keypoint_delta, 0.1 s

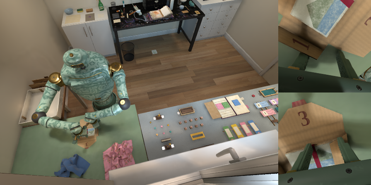R -525 1175 328, -9 99 -6, -98 -10 -16, 57. L -418 1188 437, 0 100 7, -53 -6 84, 56. Base. Camera 1203, -3 84 55, 100 4 0

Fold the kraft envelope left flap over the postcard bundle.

R500505500502502502494499501 L499495501490499494496500497 B500500500
